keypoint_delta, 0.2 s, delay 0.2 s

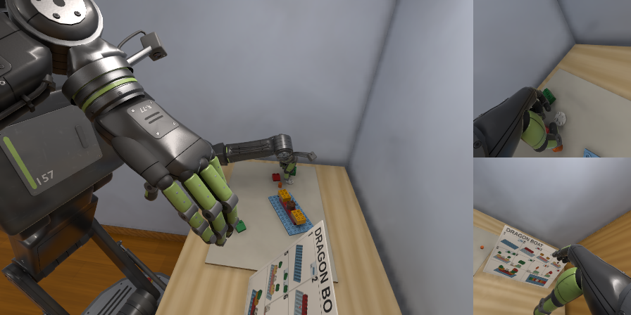R -63 210 218, 0 100 0, 91 0 -41, 96, tips 15 -12 123, 21 106 124, 4 106 125, -13 107 122, -28 104 102. L 216 602 793, 0 100 -1, -46 -1 -89, 12, tips 16 -28 105, 18 -66 105, 6 -44 71, -10 -40 63, -22 -39 57. Base. Camera 648, -1 54 84, 100 1 0

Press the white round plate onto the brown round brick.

R500500500500500500500500500 L500510501493501489506501515t500510502i498490503m500500503r500500502l500500502 B500500500
